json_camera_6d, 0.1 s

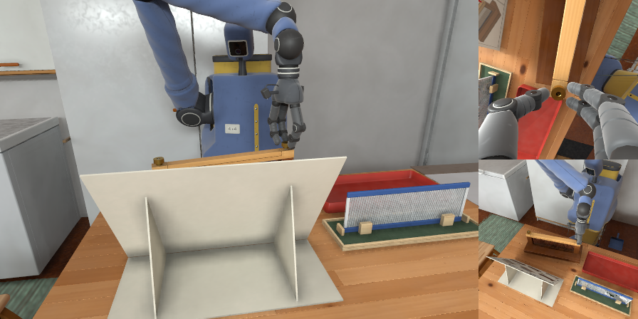R 140 -60 874, 3 94 34, -41 -30 86, 31, tips 0 -28 176, 15 26 178, -15 26 178. Base. Camera 1283, -2 -94 -33
{"arm": {"position": [0.140, -0.060, 0.874], "rotation": [-0.913, 0.160, -0.376, -0.408, -0.296, 0.864], "gripper": 0.031, "thumb": [0.000, -0.028, 0.176], "index": [0.015, 0.026, 0.178], "middle": [-0.015, 0.026, 0.178]}, "base": [0.000, 0.000, 0.000]}

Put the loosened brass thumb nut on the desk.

{"arm": {"position": [0.140, -0.059, 0.874], "rotation": [-1.000, 0.016, 0.004, -0.001, -0.337, 0.942], "gripper": 0.031, "thumb": [0.000, -0.028, 0.176], "index": [0.015, 0.026, 0.178], "middle": [-0.015, 0.026, 0.178]}, "base": [0.000, 0.000, 0.000]}
